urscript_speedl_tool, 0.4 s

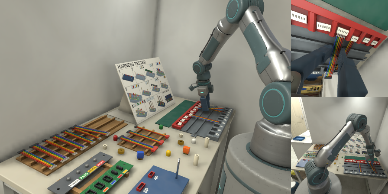R 386 435 1220, 29 95 11, 41 -23 88, 21. Base. Camera 466, 3 31 95, 100 -8 0

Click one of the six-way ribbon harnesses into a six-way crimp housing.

speedl(in_tool([0.020, 0.001, -0.003, 0.01, 0.02, 0.00]), a=5)
rq_move(223)
set_base([0.000, 0.000, 0.000])
